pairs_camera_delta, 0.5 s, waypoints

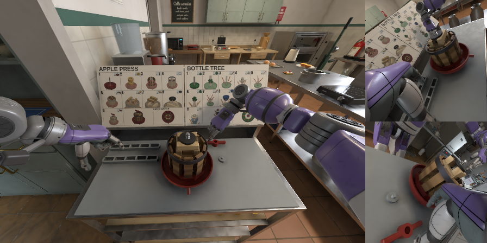R 161 67 599, -15 68 72, -75 40 -53, 47, tips 15 4 125, 15 89 125, 6 44 74, -10 40 66. L -240 109 381, 0 79 61, -68 45 -58, 59, tips 15 4 124, 15 -98 125, 6 -44 74, -10 -40 66. Base. Head -12 38. Camera 517, 0 -79 -61

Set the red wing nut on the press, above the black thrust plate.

R: position x=+12 y=+25 z=+33 rotation rx=+2.3 ry=-7.7 rz=-4.2 thumb thumb_x=+0 thumb_y=+0 thumb_z=+0 middle middle_x=+0 middle_y=+0 middle_z=+0 ring ring_x=+0 ring_y=+0 ring_z=+0 | L: position x=+0 y=+0 z=+0 grip=-1 thumb thumb_x=+0 thumb_y=+0 thumb_z=+0 index index_x=+0 index_y=+0 index_z=+0 middle middle_x=+0 middle_y=+0 middle_z=+0 ring ring_x=+0 ring_y=+0 ring_z=+0 | base forward=+0 left=+0 turn_left=+0.0 | head pan=+0.1 tilt=+0.1
